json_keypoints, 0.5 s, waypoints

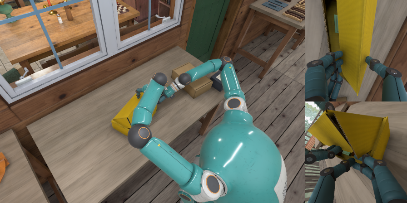R 528 -95 103, 46 70 -56, 43 -72 -54, 0, tips 0 -10 143, 12 4 146, -12 -3 142. L 573 -44 158, 40 1 -92, 92 -1 40, 53, tips 0 30 145, 12 -40 147, -12 -39 147. Base. Camera 204 521 1006, 29 -54 -79, -85 -52 4
{"right": {"points": [473.6, -178.1, 169.4, 524.0, -87.4, 108.2, 532.6, -101.8, 97.3], "thumb": [0.0, -10.3, 143.2], "index": [11.5, 4.0, 146.0], "middle": [-11.5, -2.6, 142.3]}, "left": {"points": [524.8, -44.7, 268.1, 606.2, -44.0, 172.8, 539.7, -43.6, 143.7], "thumb": [0.0, 30.2, 145.0], "index": [11.5, -39.5, 146.8], "middle": [-11.5, -39.3, 146.7]}, "base": [0.0, 0.0, 0.000]}

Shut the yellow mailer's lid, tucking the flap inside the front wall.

{"right": {"points": [474.1, -178.3, 160.2, 523.8, -87.4, 98.8, 532.3, -101.8, 87.8], "thumb": [0.0, -10.7, 143.4], "index": [11.5, 2.9, 146.1], "middle": [-11.5, 9.5, 146.6]}, "left": {"points": [525.1, -44.2, 262.9, 602.2, -43.9, 167.2, 554.7, -43.5, 143.6], "thumb": [0.0, 24.1, 144.1], "index": [11.5, -33.9, 145.8], "middle": [-11.5, -33.7, 145.7]}, "base": [0.0, 0.1, 0.000]}
